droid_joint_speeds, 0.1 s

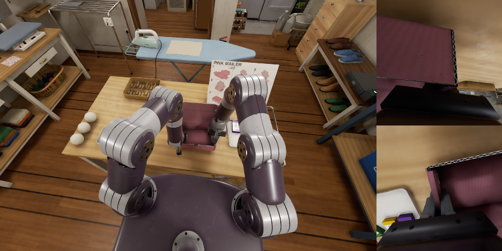R joints -15 59 0 107 -1 14 14, 439 -96 62, 0 0 -100, -2 100 0, 13. L joints -17 33 57 93 21 -41 -2, 453 116 59, 61 6 -79, -3 100 5, 14. Torso joints 823. Base. Camera 12 0 845, 53 8 -84, 13 -99 -1

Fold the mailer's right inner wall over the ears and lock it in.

[-0.02, -0.02, 0.01, 0.03, -0.03, -0.02, 0.05, 0.89, 0.02, -0.02, 0.02, 0.01, -0.03, -0.02, 0.02, 0.87, 0.000, -0.003, -0.050, -0.01]
